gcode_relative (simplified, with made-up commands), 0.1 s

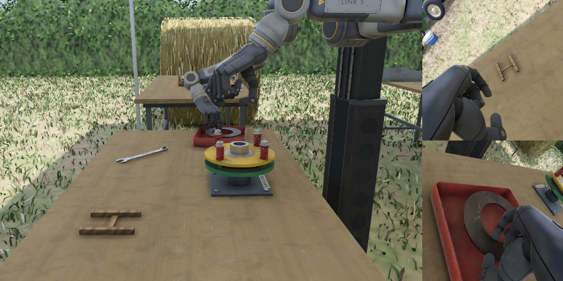R 294 -361 36, -6 6 -100, -42 91 8, 16, tips 18 25 107, 19 65 110, 6 46 63, -10 43 56, -22 42 51. L 428 339 273, 0 0 -100, -99 17 0, 17, tips 17 -24 106, 17 -69 108, 7 -44 74, -10 -40 66, -21 -39 59. Base. Camera 650 1081 424, -22 -93 -28, -97 23 -1

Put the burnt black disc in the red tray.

T1 G91 G1 X0.1 Y0.2 Z-9.9 A0.0 B0.0 C0.0 S0.1
